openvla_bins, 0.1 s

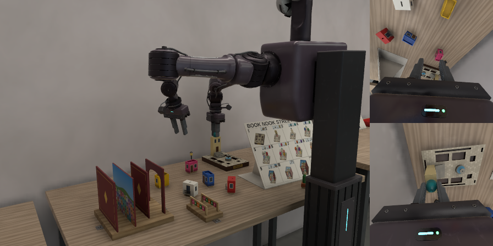R 170 62 1687, 2 98 19, 52 15 -84, 25. L -18 36 1336, 21 88 42, -79 -10 61, 38. Base. Camera 532, -2 -98 -19

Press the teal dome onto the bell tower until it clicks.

128 128 128 128 128 128 86 128 128 128 128 128 128 87 128 128 128
